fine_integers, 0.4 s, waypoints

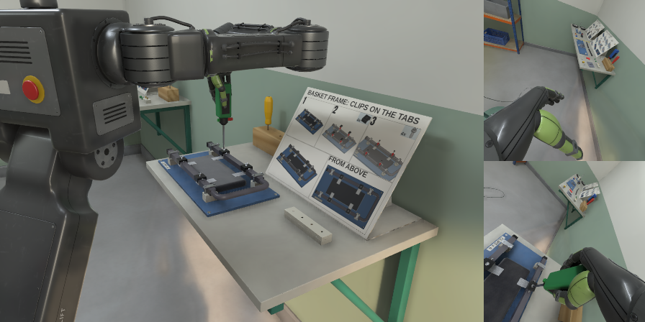R 504 -137 218, 11 -13 -99, 72 70 -2, 36, tips 15 19 124, 20 70 125, 4 71 125, -13 70 121, -27 67 109. L 331 481 368, 57 -51 -64, -45 -85 27, 96, tips 15 12 123, 21 -106 124, 4 -106 125, -13 -107 122, -28 -104 102. Base. Camera -515 -598 467, 87 33 -37, 36 -93 0
50421,-13707,21800,11593,27526,-1217,3597,1492,1936,12419,2008,7013,12513,382,7053,12505,-1298,7041,12136,-2719,6651,10916,33112,48146,36808,24707,-4584,10039,9600,1503,1196,12309,2111,-10564,12424,399,-10617,12530,-1256,-10691,12154,-2816,-10436,10223,0,0,0

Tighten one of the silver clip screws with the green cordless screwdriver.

50267,-13837,20859,11621,27612,-1315,2128,1829,5202,11433,2045,5144,11944,427,6146,12239,-1221,6587,12036,-2708,6649,10917,33170,48126,36796,24720,-4589,10032,9600,1501,1195,12310,2111,-10563,12425,399,-10616,12531,-1257,-10692,12153,-2816,-10435,10223,-12,-4,0
